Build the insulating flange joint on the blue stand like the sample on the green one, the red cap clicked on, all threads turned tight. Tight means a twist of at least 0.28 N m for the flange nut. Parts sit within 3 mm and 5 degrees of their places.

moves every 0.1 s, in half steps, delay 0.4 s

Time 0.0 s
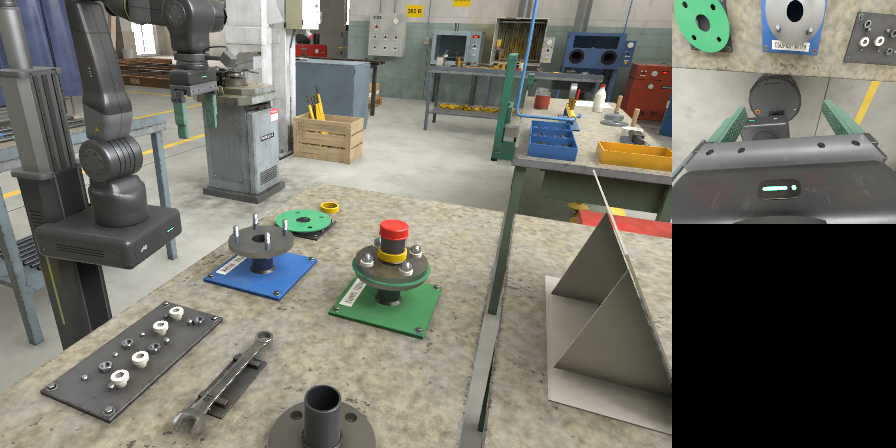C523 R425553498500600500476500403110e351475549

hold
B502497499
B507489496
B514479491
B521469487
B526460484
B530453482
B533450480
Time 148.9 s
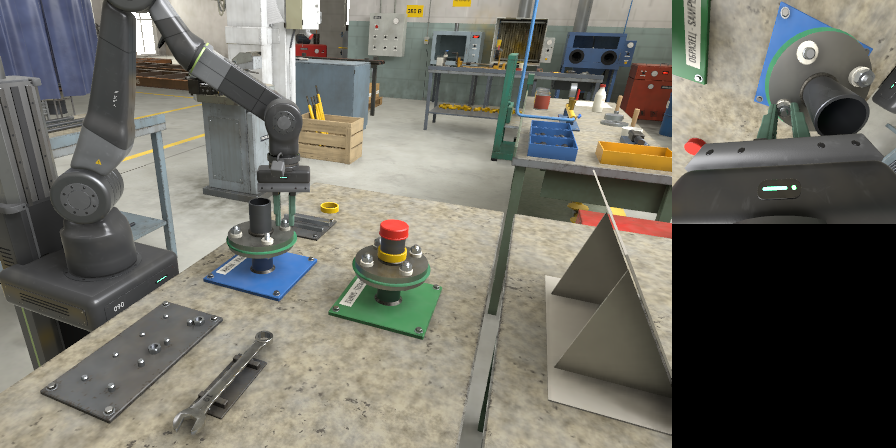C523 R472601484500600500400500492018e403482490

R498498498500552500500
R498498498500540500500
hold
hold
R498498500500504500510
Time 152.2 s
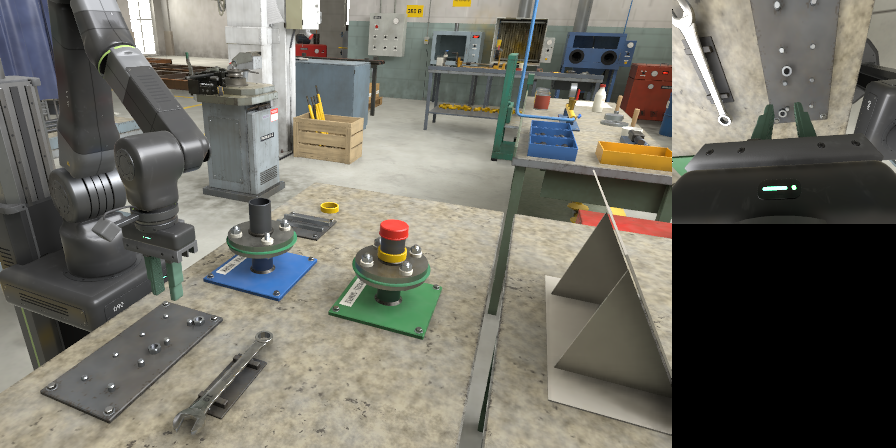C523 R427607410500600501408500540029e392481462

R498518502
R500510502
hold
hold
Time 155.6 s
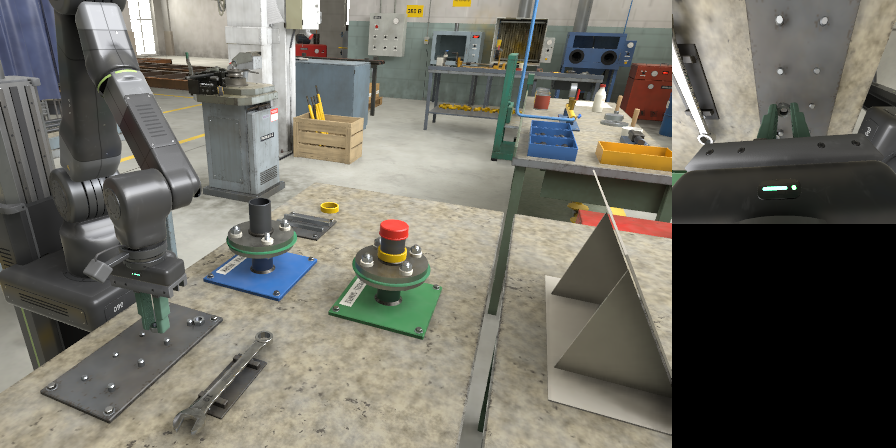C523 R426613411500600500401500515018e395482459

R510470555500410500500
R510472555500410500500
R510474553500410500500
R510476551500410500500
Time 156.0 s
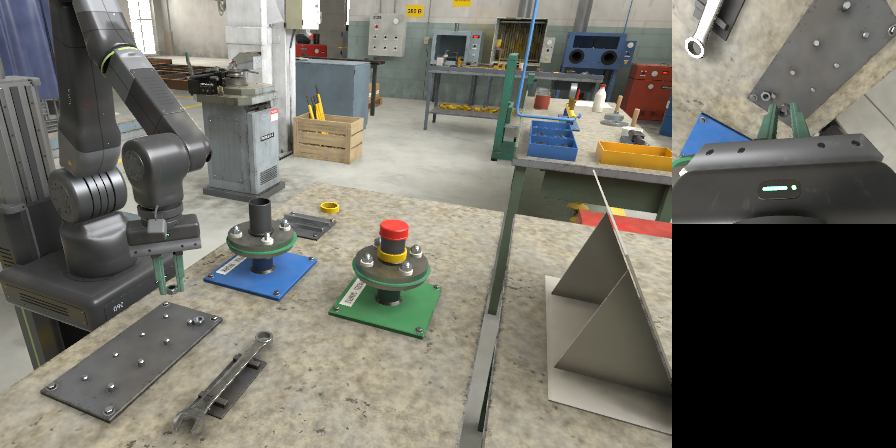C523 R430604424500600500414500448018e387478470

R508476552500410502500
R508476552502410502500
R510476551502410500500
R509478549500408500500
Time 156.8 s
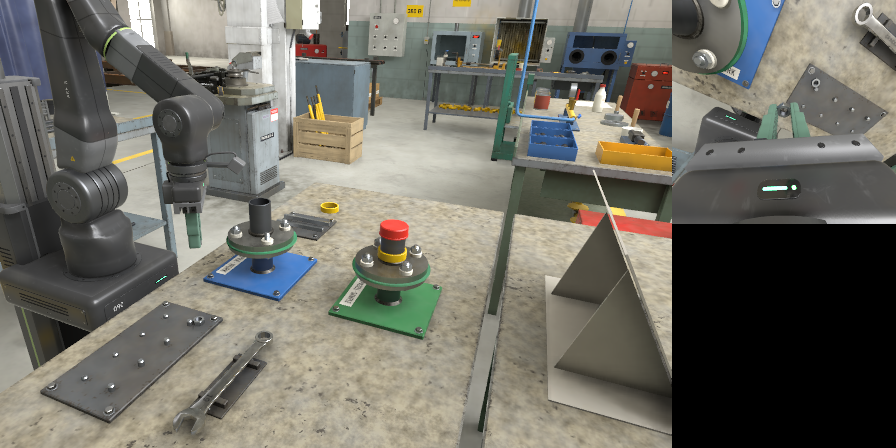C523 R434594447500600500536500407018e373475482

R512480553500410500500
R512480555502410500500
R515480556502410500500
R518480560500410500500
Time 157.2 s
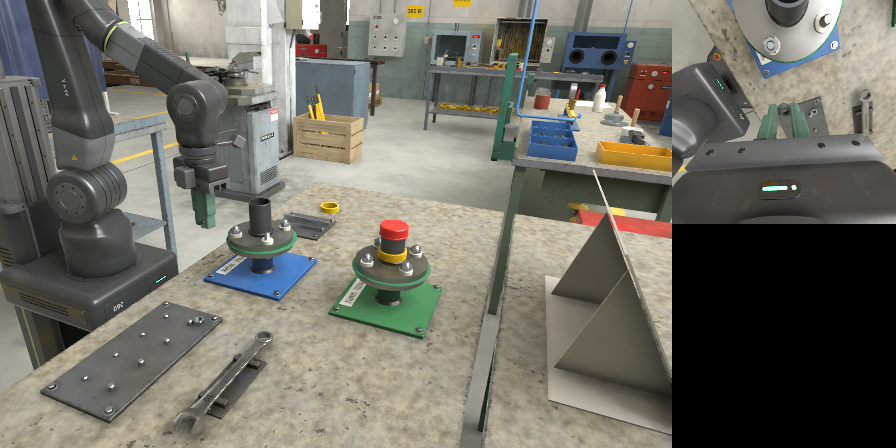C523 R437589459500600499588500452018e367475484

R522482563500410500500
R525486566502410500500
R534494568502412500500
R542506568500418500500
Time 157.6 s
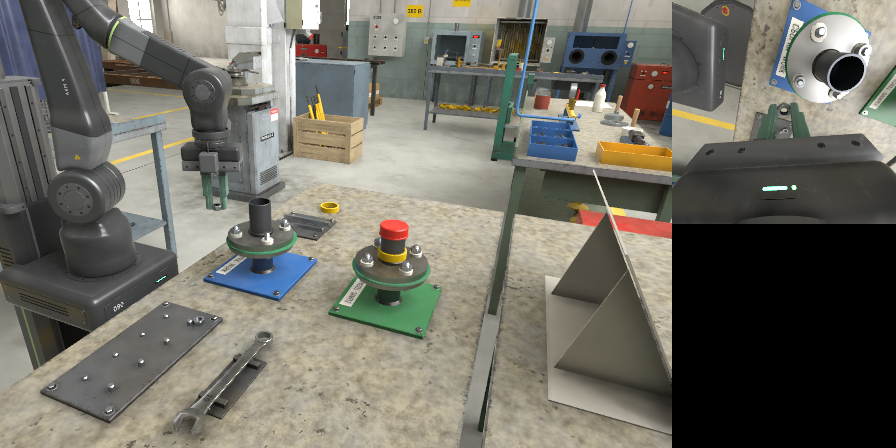C523 R441584471500600499598500519018e364475484

R546526557500446500500
R542544540502478500500
R527546519
R511540504
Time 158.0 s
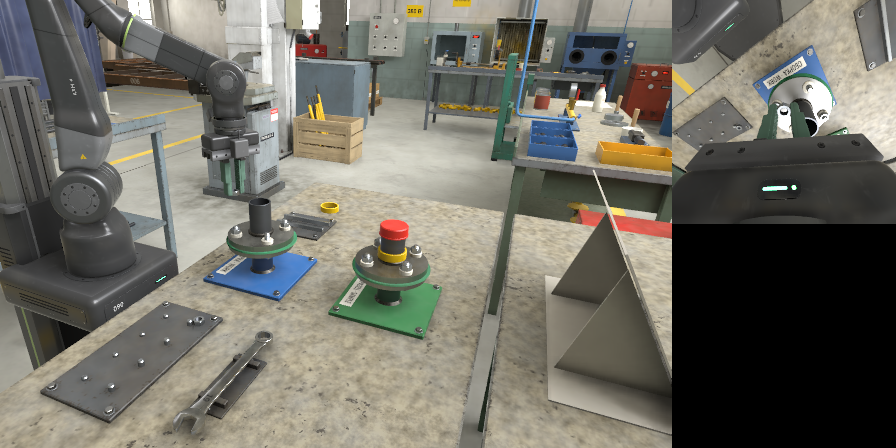C523 R448583486500600499565501576018e370475485

R502526500
R498514498
R498508498
hold
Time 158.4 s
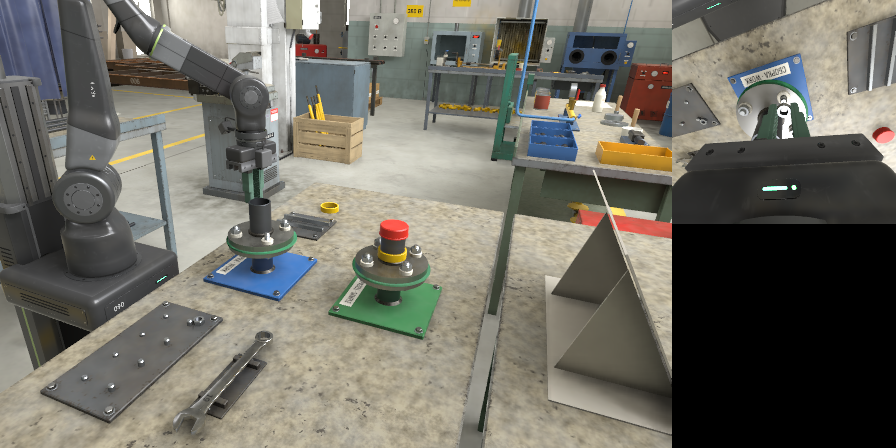C523 R455593492500600500557500582018e382476488

hold
hold
hold
hold
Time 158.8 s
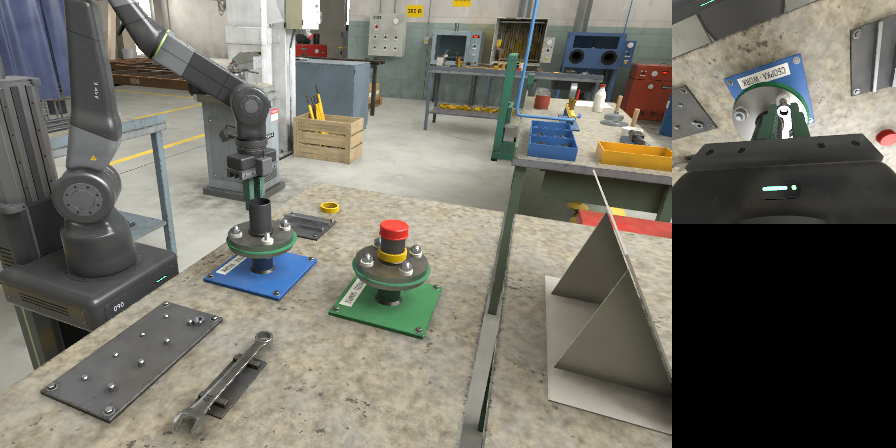C523 R455595492500600500557500582018e384477489

R500500498
hold
hold
R498500498
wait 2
R500510500
R498522500
R498522500
R500516500
R500508500
hold
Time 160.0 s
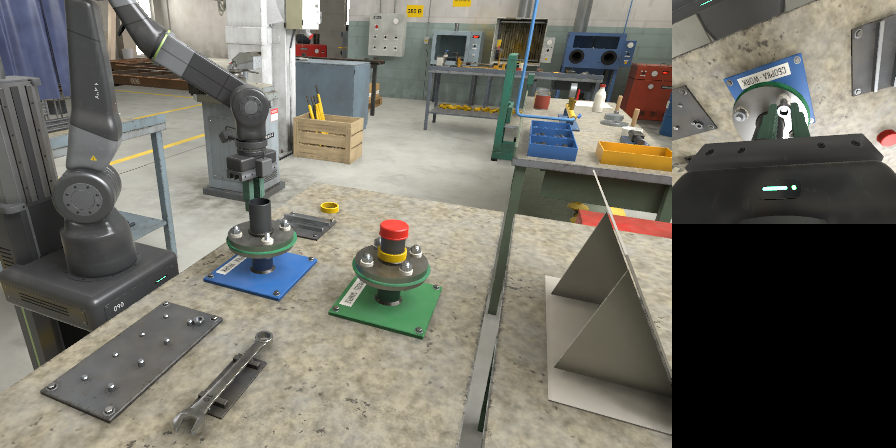C523 R454597491500600500557500582018e386477489

hold
R500502500500548500500
R500502500500594500500
R500502500500610500500
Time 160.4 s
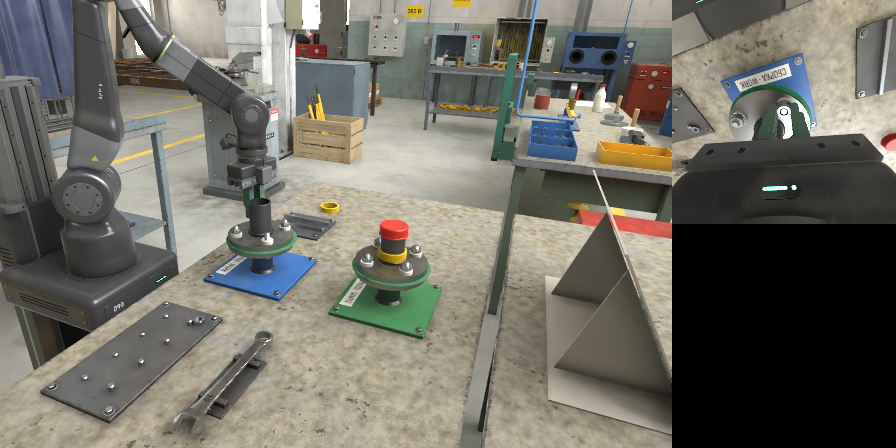C523 R454599491500600500557500582018e387477490

R500502500500614500500
R500502500500614500500
R500502500500614500500
R500502500500614500500
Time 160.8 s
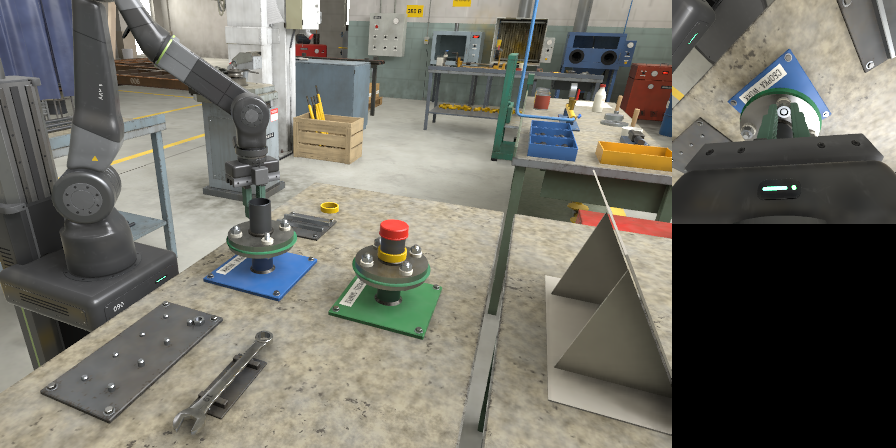C523 R454599491500600500592500539018e387477490

R500502500500614500500
R500502500500614500500
R500502500500612500500
R500502500500612500500
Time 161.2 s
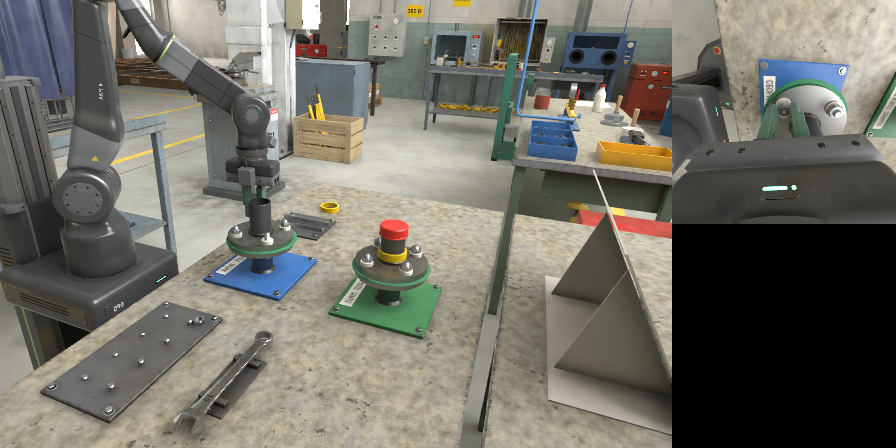C523 R454600491500600500590500456018e387477490

R500502500500614500500
R500502500500614500500
R498502500500614500500
R498502500500614500500
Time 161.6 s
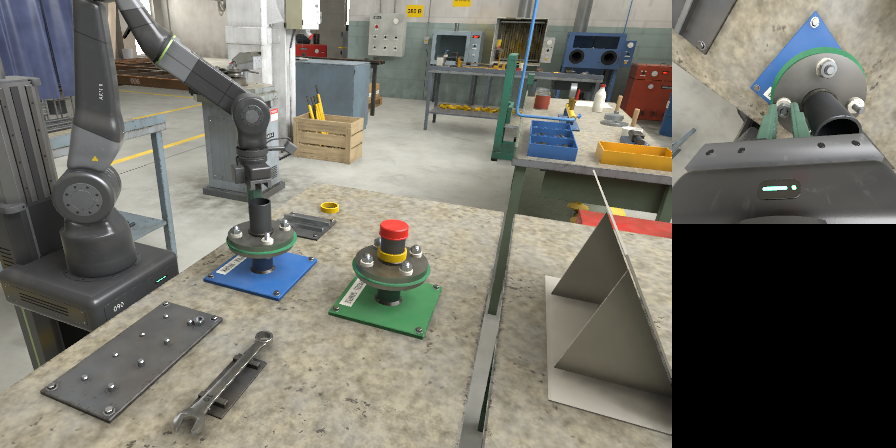C523 R455600491500600500525500403018e388477490

R498502500500614500500
R498502500500614500500
R498502500500614500500
R498502500500612500500
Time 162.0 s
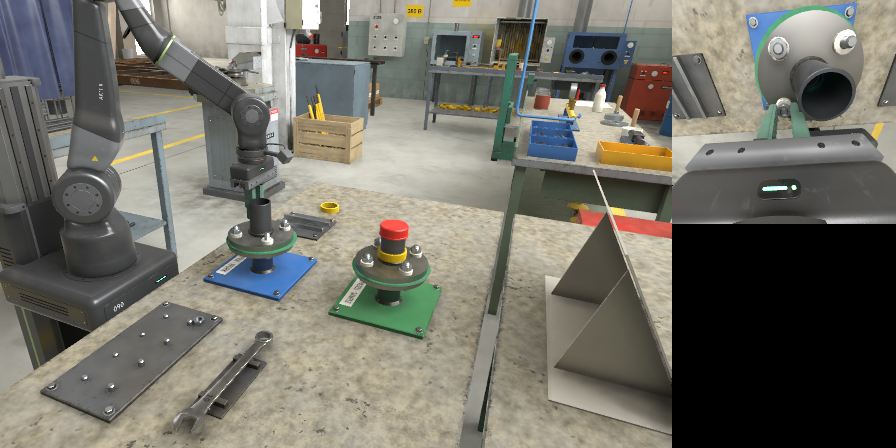C523 R455600491500600500443500418018e388477490

R498502500500612500500
R498502500500614500500
R498502500500612500500
R498502500500598500500
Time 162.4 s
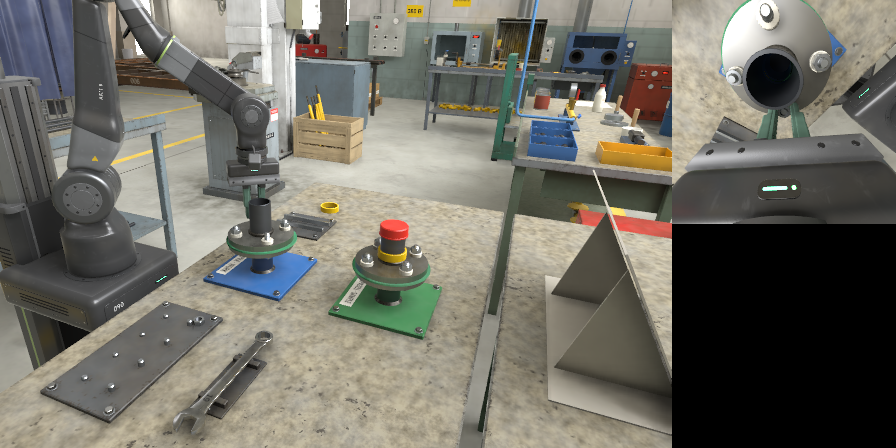C523 R454600491500600500401500489018e388477490

R498502500500580500510
R498502500500548500507
hold
hold
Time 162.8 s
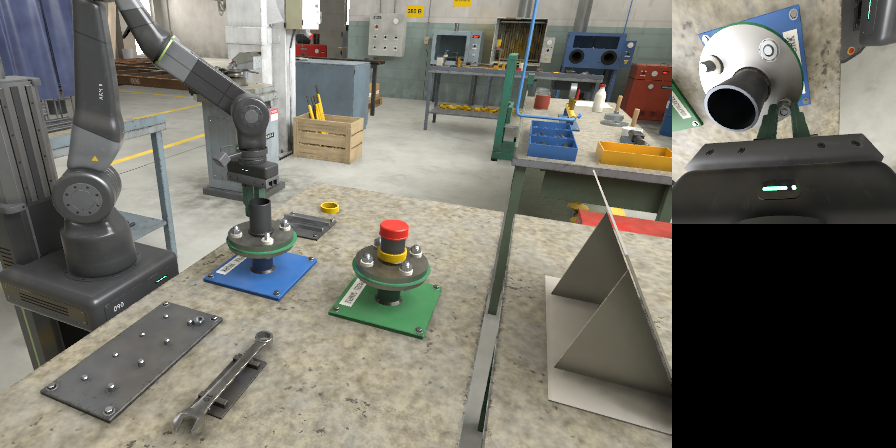C523 R454600491500600500424500565018e387477490

hold
R500500498
R500500498500492500500
R500498500500452500500
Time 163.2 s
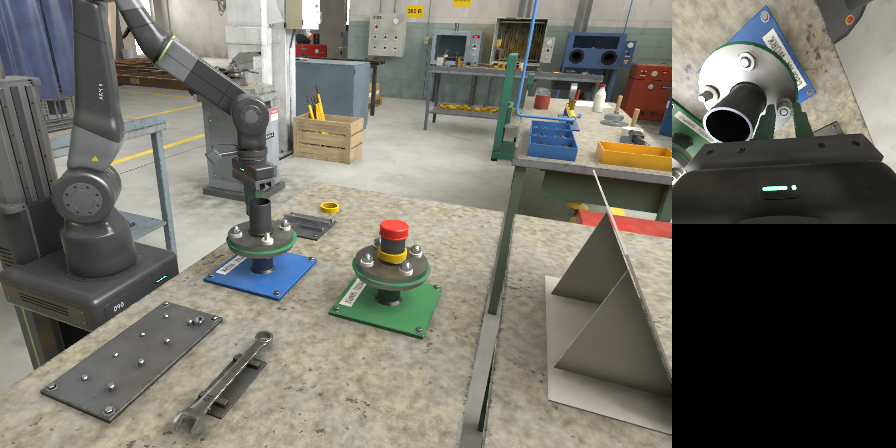C523 R454600491500600500439500579025e388477490

R500496500500406500500
R500496500500386500500
R498498498500384500500
R498500498500382500500
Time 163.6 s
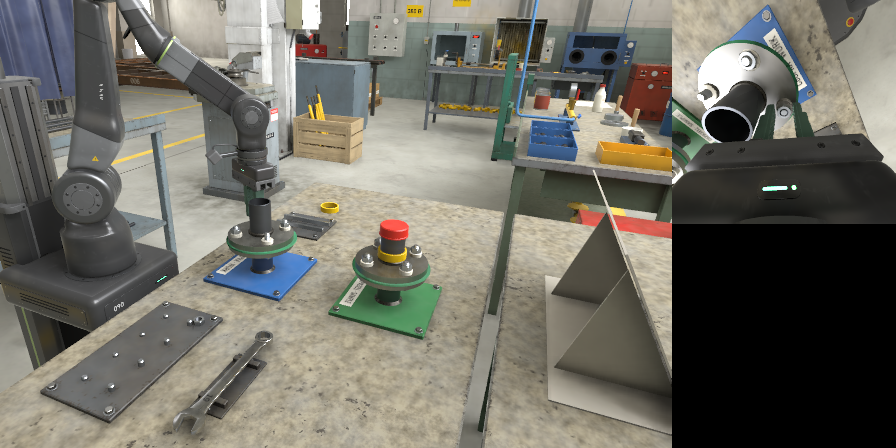C523 R454600491500600500427500568025e388477490

R500500498500382500500
R500500500500384500500
R500500500500384500500
R498500500500382500500
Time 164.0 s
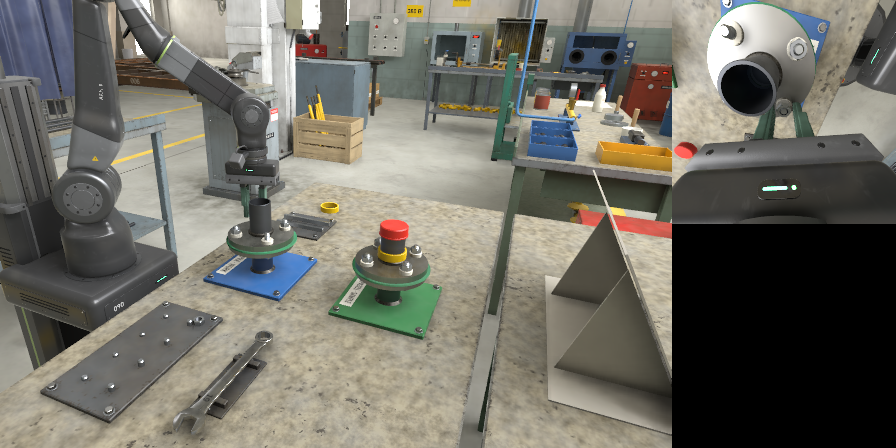C523 R454600491500600500401500487025e387477490

R498500498500382500500
R498498498500382500500
R500498498500382500500
R500500500500384500500
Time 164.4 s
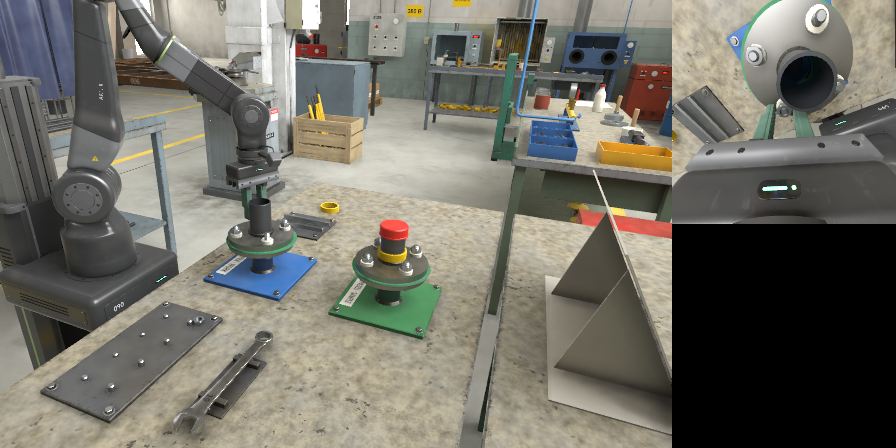C523 R454600491500600500448500414025e387477490

R500500500500384500500
R500500500500382500500
R498500498500382500500
R498498498500382500500
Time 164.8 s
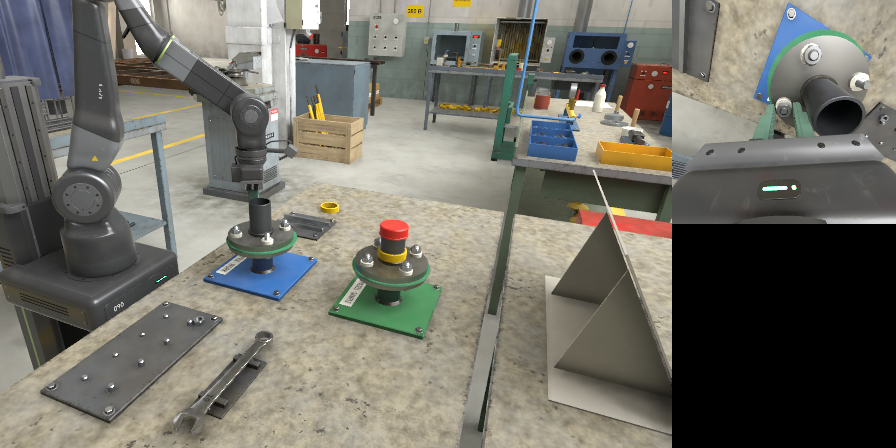C523 R454600491500600500535500406025e387477490

R500498498500384500500
R500500500500384500500
R498500500500382498500
R498500500500382498500
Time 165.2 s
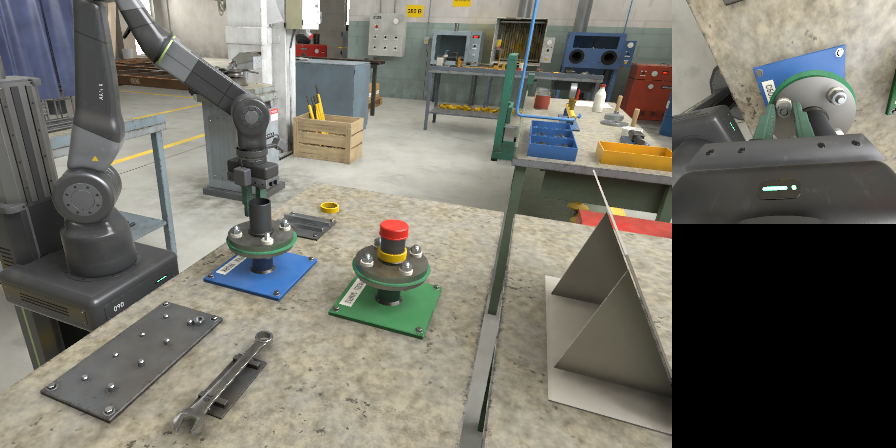C523 R454600491500600500595500469025e388477490

R500498498500386500500
R500498498500400500500
R500500498500420500475
R498500500500454500500
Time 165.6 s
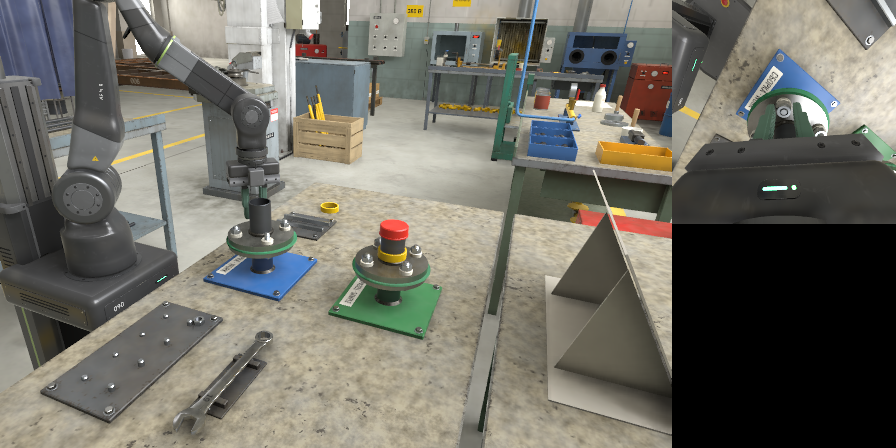C523 R454600491500600500583500555025e387477490

hold
hold
hold
hold
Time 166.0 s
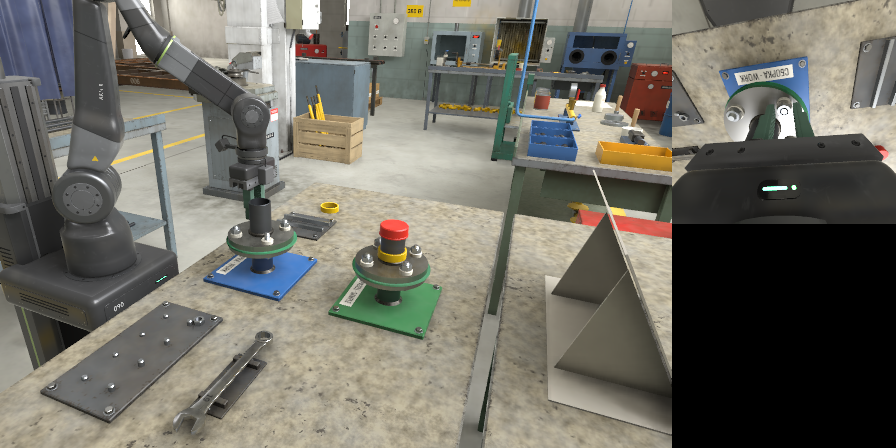C523 R454600491500600500539500592025e388477490

R500500498500508500500
R500500498500550500500
R500500498500594500500
R500500498500612500500
R500500498500616500500
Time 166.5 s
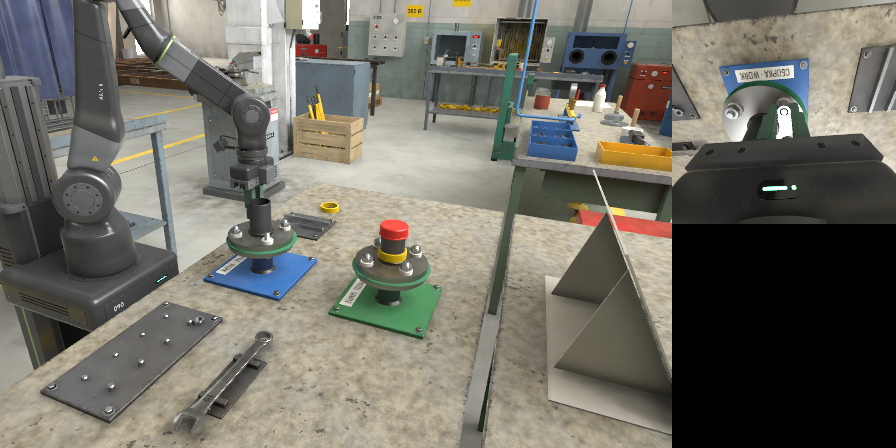C523 R454600491500600500540500591018e388477490

R500500498500618500500
R500500498500618500500
R498500498500618500500
R498500498500618500500
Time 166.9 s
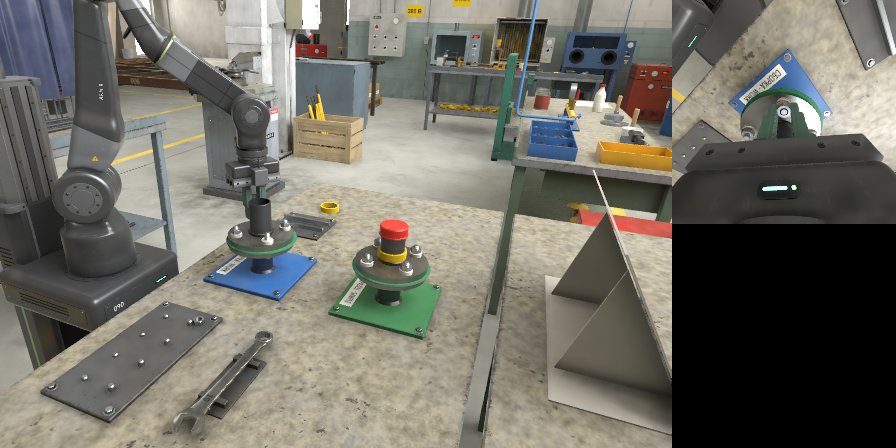C523 R454600491500600500594500535018e388477490

R498500498500616500500
R498500498500616500500
R498500498500618500500
R498500498500618500500
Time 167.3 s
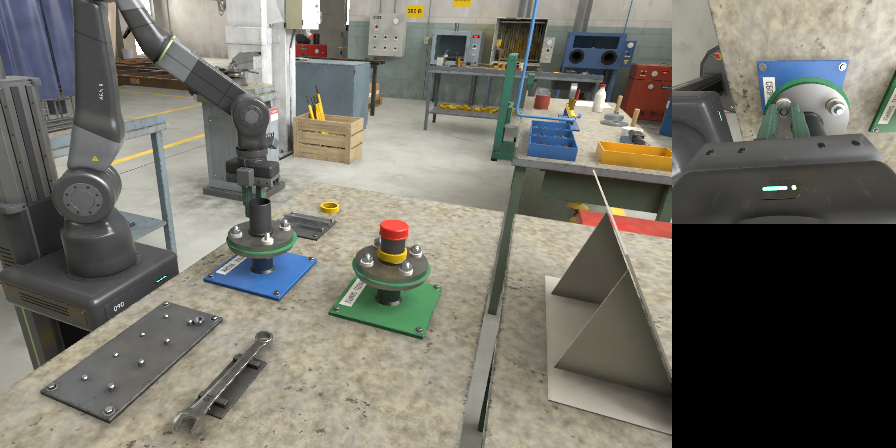C523 R454600491500600500586500448018e388477490

R498500498500618500500
R498500498500618500500
R498500500500616500500
R498500500500616500500
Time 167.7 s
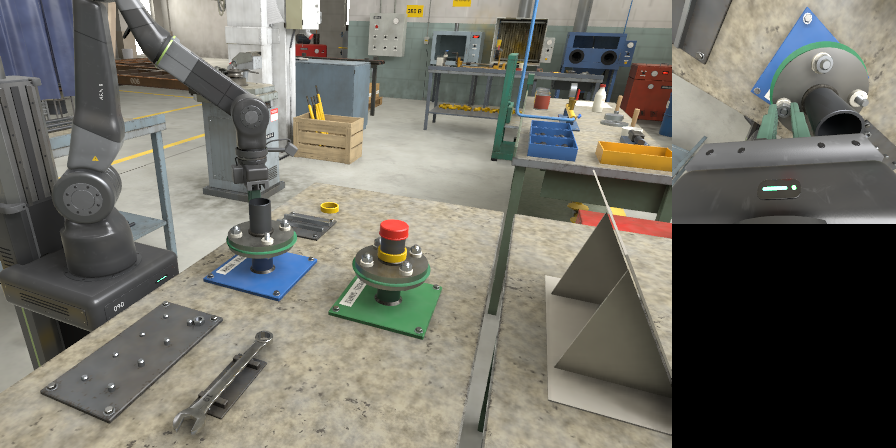C523 R454600491500600500513500401018e388477490

R498500500500618500500
R498500500500618500500
R498500500500618500500
R498500500500616500500
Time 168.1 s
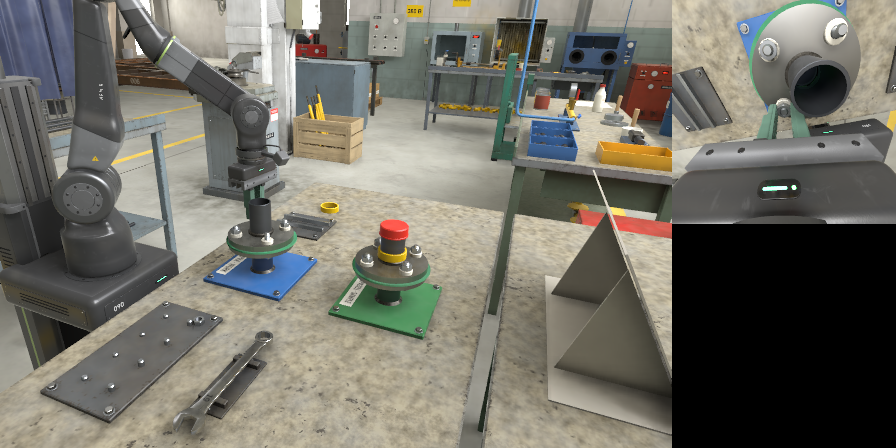C523 R454600491500600500431500428018e388477490

R498500500502616500500
R500500500500614500500
R500500500500602500500
R500500500500580500500
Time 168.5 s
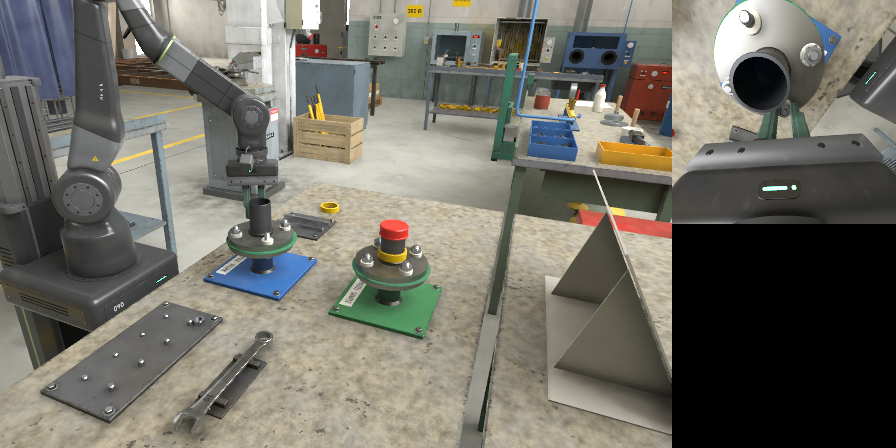C523 R454600491500600500400500509018e388477490

R500498500500546500500
hold
hold
hold
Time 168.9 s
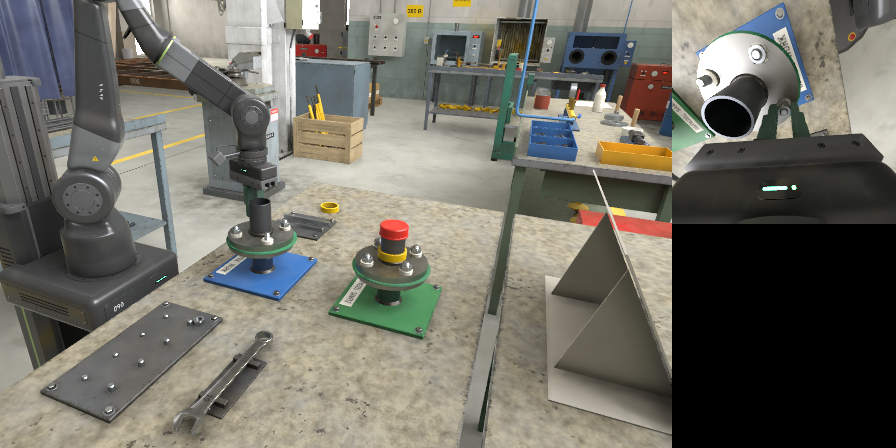C523 R454600491500600500434500575018e388477490

R500498500500500498510
R500498500500500498507
hold
hold
R498500498
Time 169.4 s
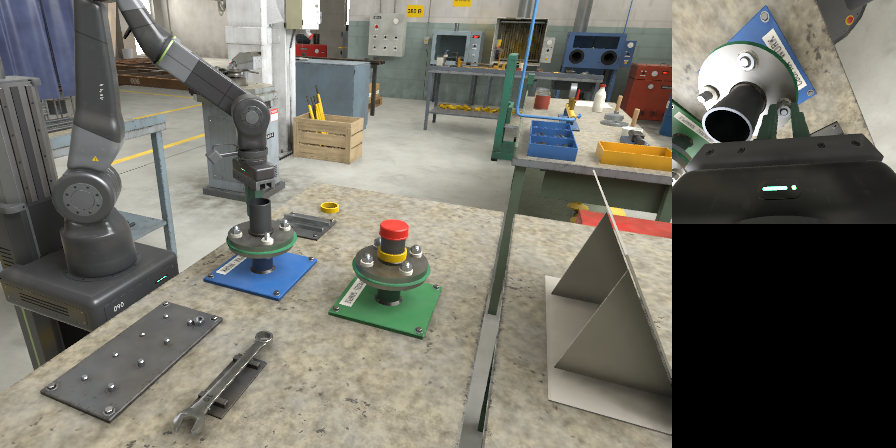C523 R454600491500600500439500579018e388477490

hold
R498500498500474500500
R500500500500426500500
R500500500500394500500
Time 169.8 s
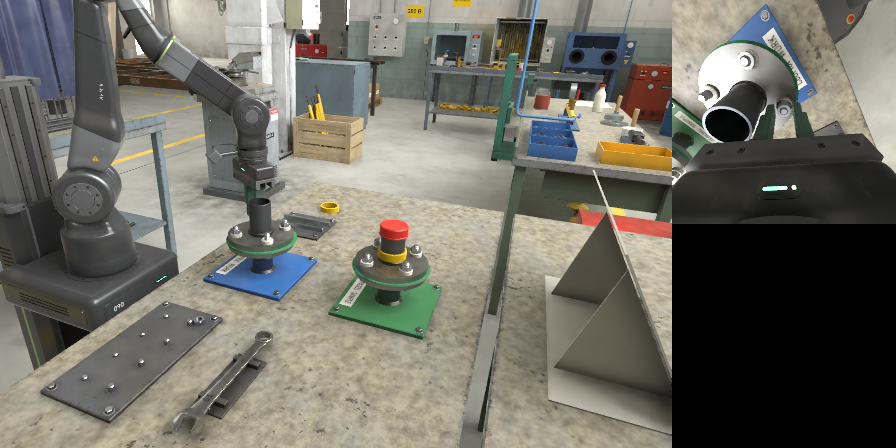C523 R454600491500600500439501579025e388477490

R498500498500384502500
R498498498500382502500
R500498500500382500500
R500500500500382500500
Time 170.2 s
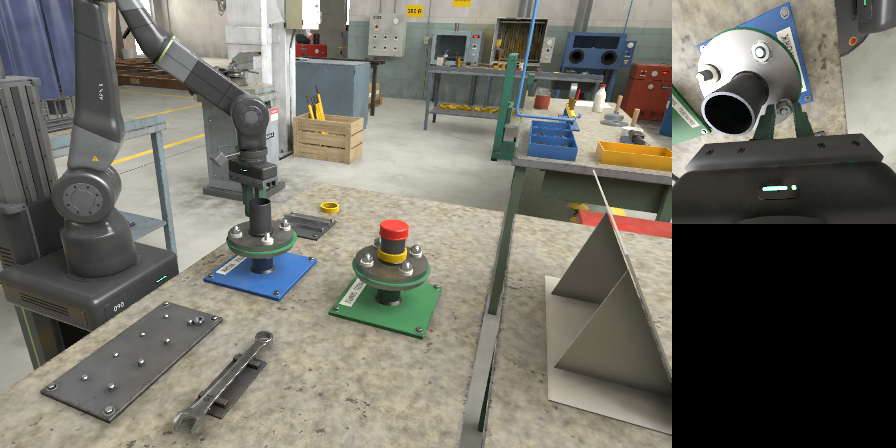C523 R455600491501600500409501542025e388477490

R498500498500384500500
R498500498500384500500
R498498498500382500500
R500498500500382500500
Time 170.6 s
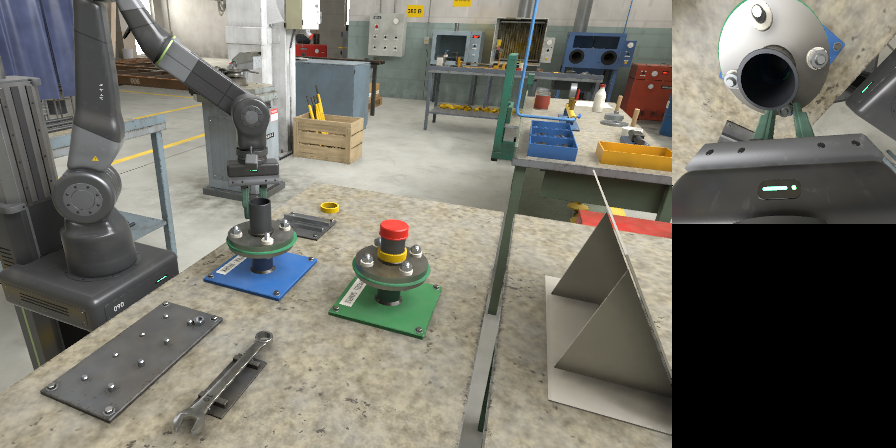C523 R454600491500600500411500455025e388477490

R500500500500384500500
R500500500500384500500
R498500498500382500500
R498500498500382500500
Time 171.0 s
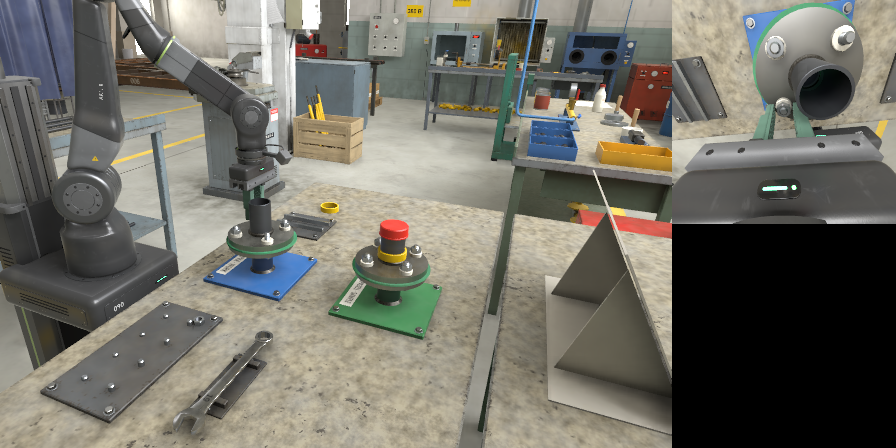C523 R454600491500600500480500402025e387477490

R500500498500382500500
R500498500500382500500
R500498500500384500500
R498500500500384500500
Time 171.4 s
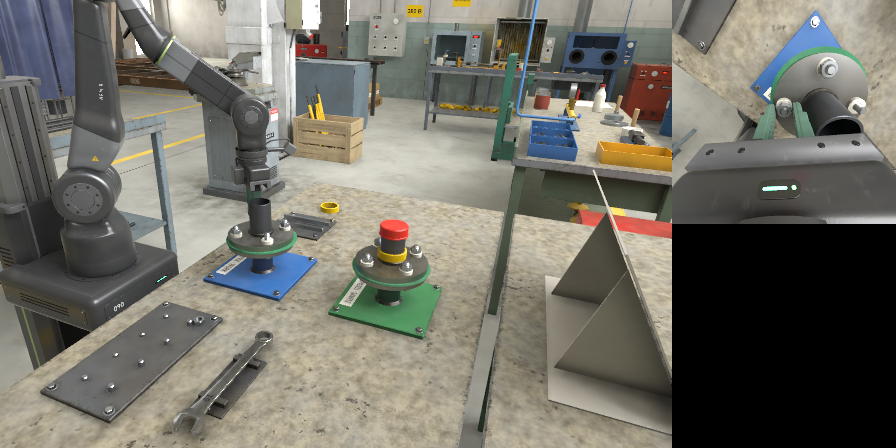C523 R454600491500600500564500423025e388477490

R498500498500382500500
R500500498500382498500
R500498498500382498500
R498498500500392500500
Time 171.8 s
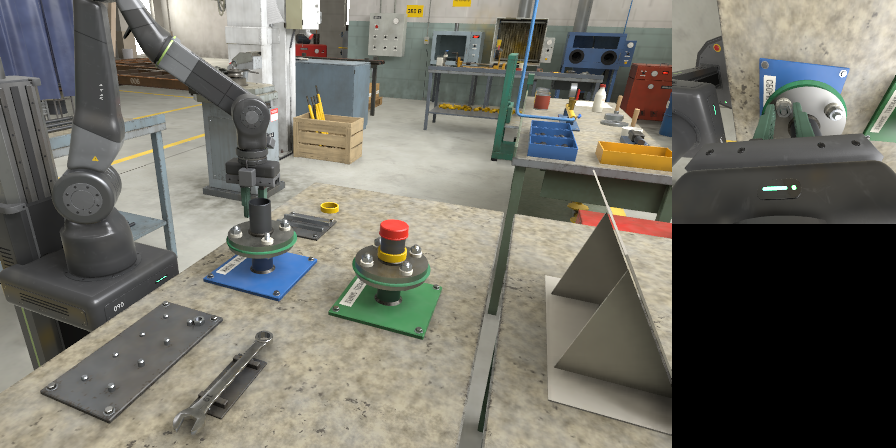C523 R454600491500600500600500502025e388477490

R498500500500408500500
R500500498500436500475
R500500498500472500500
hold
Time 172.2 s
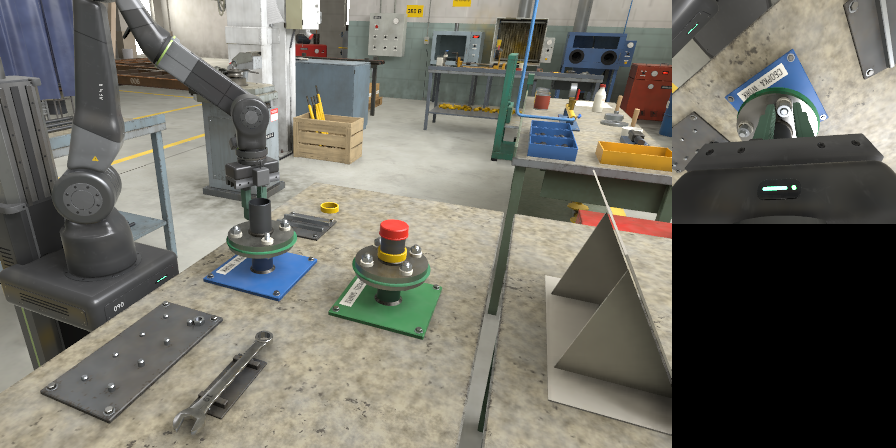C523 R454600491500600500563500578025e388477490

hold
hold
hold
R498498500500528500500
